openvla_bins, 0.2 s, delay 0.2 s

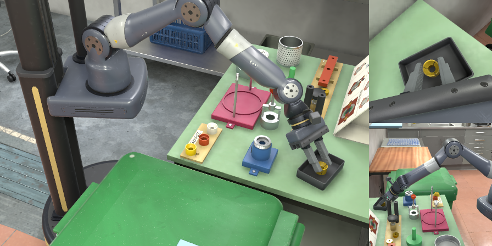R 379 114 1271, 43 90 3, -79 39 -47, 31. Base. Camera 1768, 0 -78 -63

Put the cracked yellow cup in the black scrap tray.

128 127 128 128 128 128 106 128 128 128
